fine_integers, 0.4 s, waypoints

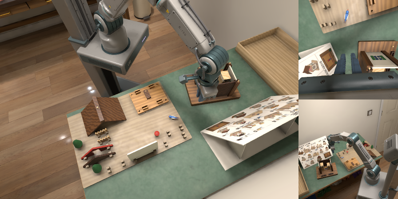R 592 -211 178, 0 0 -100, -58 82 0, 13. Base. Camera 583 -628 841, -24 43 -87, 92 39 -6
59157,-21124,17752,-9539,29889,-43,1285,0,0,0

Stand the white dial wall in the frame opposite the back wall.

51396,-34839,18319,-11120,29354,-45,2308,-1,-2,3
